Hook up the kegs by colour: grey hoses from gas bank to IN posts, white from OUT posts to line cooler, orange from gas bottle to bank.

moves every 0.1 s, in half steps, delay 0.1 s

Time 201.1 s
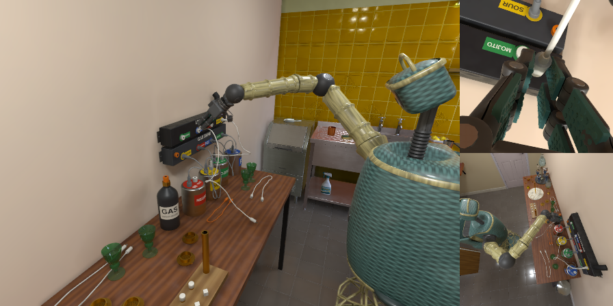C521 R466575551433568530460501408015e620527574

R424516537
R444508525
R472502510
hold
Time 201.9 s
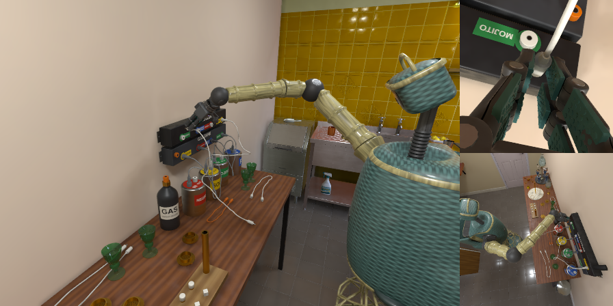C521 R451578558433568530460501408015e606534571

hold
R502500496
hold
R499500497
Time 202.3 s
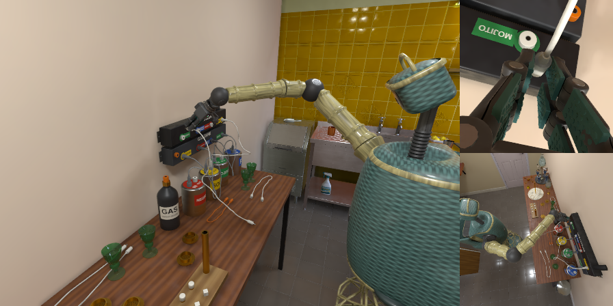C521 R451578558433568530460500408015e606534570

hold
hold
R499520506
R499542515e497518514
R497558519500502500500e496524516
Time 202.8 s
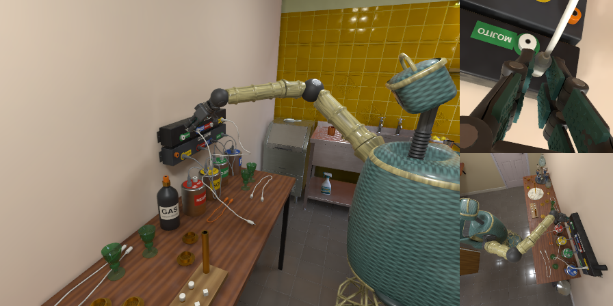C521 R451581559433568530460501408015e606534571

R495558522e495522513
R493544519e491520509
R488526514
R486512511
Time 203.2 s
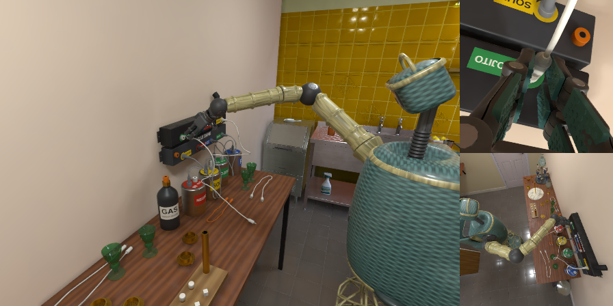C521 R449592563433568530459500409015e605539574

R485502508
R487500504
R487500504
R486500506501502503500
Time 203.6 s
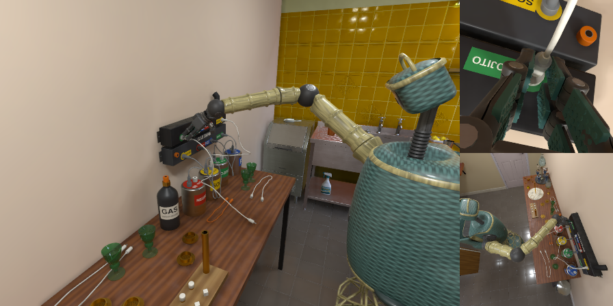C521 R446593565433568530459501409015e602541573

R485502508
R485502508
hold
hold
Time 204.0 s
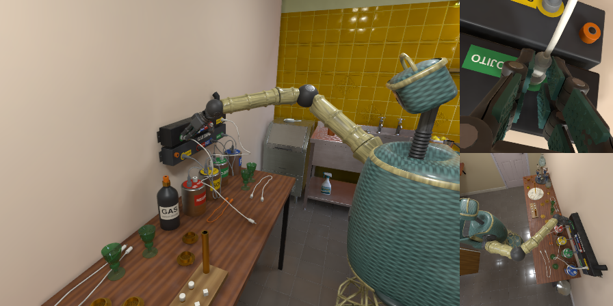C521 R445593566433568531458500409015e600541572

R485502508503500504500
R478504511
R472506515502500505500
R466506518e485516499
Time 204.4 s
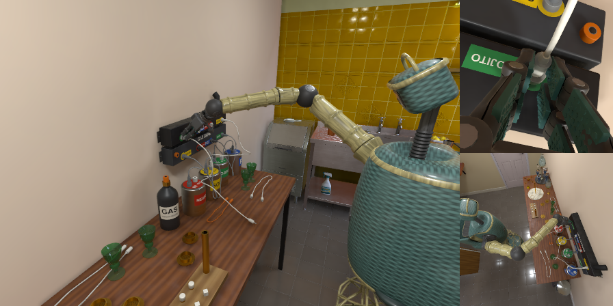C521 R444593566434568531458501409015e599542571

hold
hold
R477506513
hold
